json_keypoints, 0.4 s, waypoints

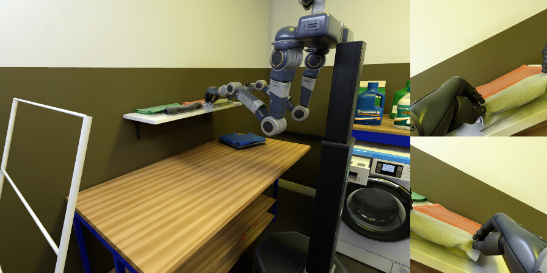R 595 -101 1193, 61 23 -76, 79 -5 62, 1, tips 14 39 126, 20 55 127, 4 55 125, -13 50 122, -28 51 109. L 591 94 1192, 61 -23 -76, -79 -5 -62, 1, tips 16 -35 124, 22 -53 126, 3 -50 126, -13 -50 122, -28 -52 110. Base. Camera -291 1158 1354, 64 -72 -28, -75 -66 -3
{"right": {"points": [521.6, -129.0, 1283.7, 586.4, -100.9, 1186.2, 602.7, -101.9, 1198.9], "thumb": [14.1, 39.0, 125.6], "index": [20.4, 54.6, 126.8], "middle": [4.1, 54.7, 125.2], "ring": [-12.9, 50.0, 122.0], "little": [-28.1, 51.4, 109.5]}, "left": {"points": [517.9, 121.7, 1283.3, 582.6, 93.6, 1185.7, 599.3, 94.7, 1198.7], "thumb": [16.3, -35.3, 124.4], "index": [21.5, -52.8, 126.3], "middle": [3.4, -50.4, 125.8], "ring": [-13.0, -50.2, 121.8], "little": [-28.3, -52.0, 109.8]}, "base": [0.0, 0.0, 0.000]}

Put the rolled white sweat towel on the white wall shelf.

{"right": {"points": [526.1, -130.5, 1288.7, 577.3, -101.8, 1180.8, 619.0, -104.3, 1212.7], "thumb": [15.2, 23.5, 124.2], "index": [21.3, 70.0, 125.5], "middle": [3.7, 70.3, 125.8], "ring": [-12.2, 70.0, 121.8], "little": [-27.8, 72.3, 109.2]}, "left": {"points": [522.1, 123.2, 1287.4, 573.2, 94.2, 1179.4, 615.6, 96.9, 1212.0], "thumb": [14.8, -22.8, 124.7], "index": [21.1, -70.5, 125.7], "middle": [4.0, -70.1, 125.7], "ring": [-12.5, -70.1, 121.2], "little": [-28.2, -72.0, 109.4]}, "base": [-0.1, 0.2, 0.000]}
